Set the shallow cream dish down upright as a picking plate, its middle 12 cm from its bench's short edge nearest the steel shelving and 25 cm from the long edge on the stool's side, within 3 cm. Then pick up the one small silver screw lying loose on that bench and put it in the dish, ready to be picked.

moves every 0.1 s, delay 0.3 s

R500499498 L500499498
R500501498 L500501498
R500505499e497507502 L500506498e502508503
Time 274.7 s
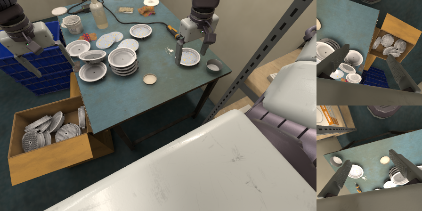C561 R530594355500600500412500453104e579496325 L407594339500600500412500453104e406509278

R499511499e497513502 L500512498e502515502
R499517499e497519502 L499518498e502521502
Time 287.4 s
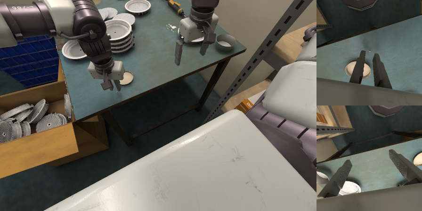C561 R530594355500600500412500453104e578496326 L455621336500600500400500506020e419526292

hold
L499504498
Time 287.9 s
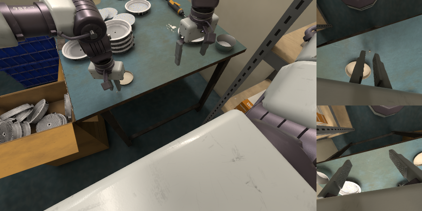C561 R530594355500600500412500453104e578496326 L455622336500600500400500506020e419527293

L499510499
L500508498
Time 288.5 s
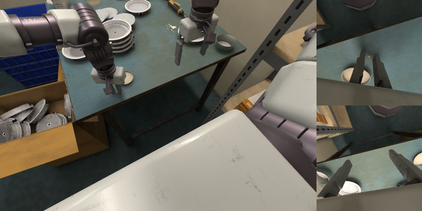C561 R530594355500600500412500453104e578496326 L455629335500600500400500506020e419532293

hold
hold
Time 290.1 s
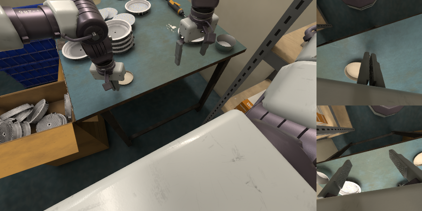C561 R530594355500600500412500453104e578496326 L455622337500600500400500506004e420527293

hold
hold
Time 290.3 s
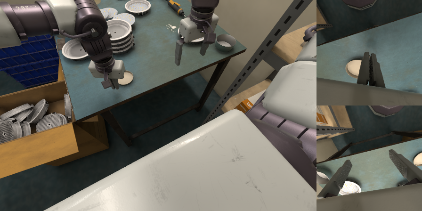C561 R530594355500600500412500453104e578496326 L455621337500600500400500506004e420527293

L501496503
L502493509
L504490517
L506489524
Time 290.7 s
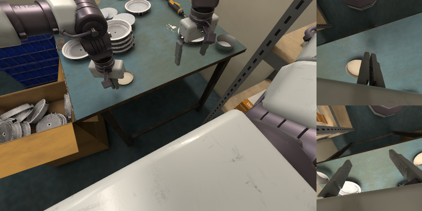C561 R530594355500600500412500453104e578496326 L455621337500600500400500506004e421527293

L508493532
L509501536
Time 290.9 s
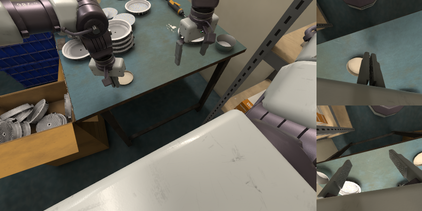C561 R530594355500600500412500453104e578496326 L456619340500600500400500506004e424526294

L508511531
L506519522
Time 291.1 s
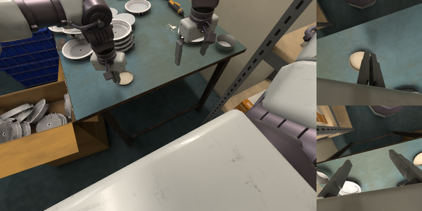C561 R530594355500600500412500453104e578496326 L458617346500600499400500506004e432527297

L503521511
L501517504
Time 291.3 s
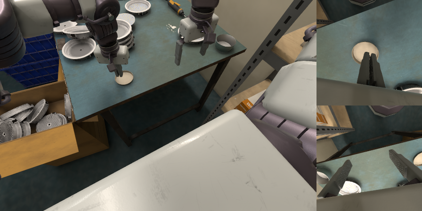C561 R530594355500600500412500453104e578496326 L459618354500600499400500506004e442531299

L499512500
L499508498
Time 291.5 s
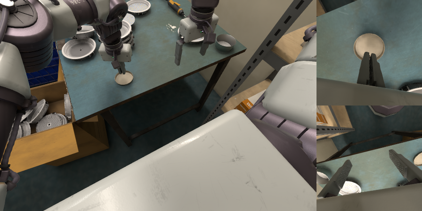C561 R530594355500600500412500453104e578495325 L461623358500600499400500506004e447536300

hold
L500501497
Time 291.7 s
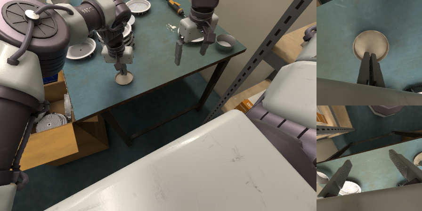C561 R530594355500600500412500453104e578495326 L461626359500600500400500506004e448538301

hold
hold
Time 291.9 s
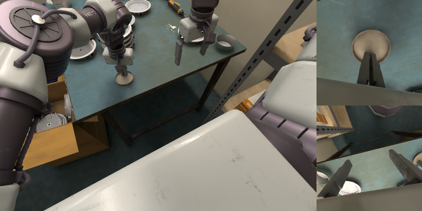C561 R530594355500600500412500453104e578495326 L461628359500600500400500506004e448539301

L500500498500500500511
hold
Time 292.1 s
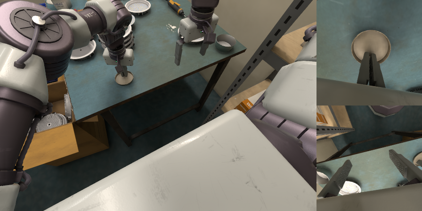C561 R530594355500600500412500453104e578496326 L461628359500600500400500506004e448539301

hold
hold
L499496497
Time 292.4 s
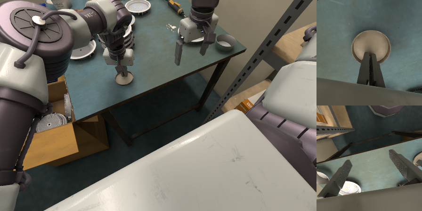C561 R530594355500600500412500453104e578496326 L461628359500600500400500506009e448539301

L499490497
L499481498501500500540e500485498
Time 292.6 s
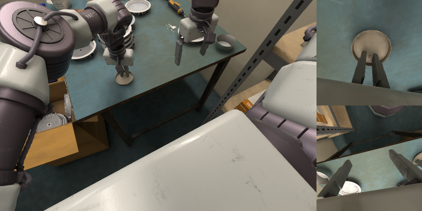C561 R530594355500600500412500453104e578496326 L461628359500600500400500506017e448539301

L500471498501500500540
L499462499503500499540
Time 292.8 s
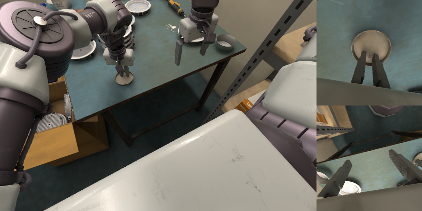C561 R530594355500600500412500453104e578496326 L461627359500600500400500506017e448537300

L500458499506500498540
L500460500508500498540
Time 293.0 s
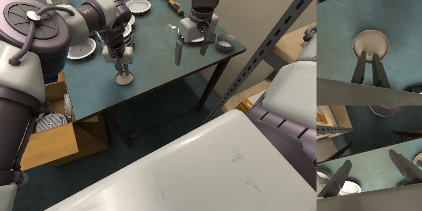C561 R530594355500600500412500453104e578495325 L461623359500600500400500506022e447532300

L500465500508500498540
L500474500506500498540
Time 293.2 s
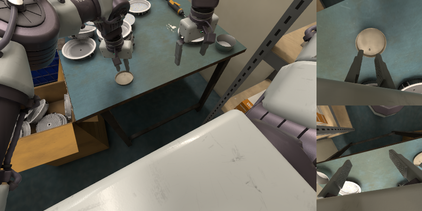C561 R530594355500600500412500453104e578496326 L461614360501600503400500506039e442526298

L500482500504500499540
L500490499502500500533
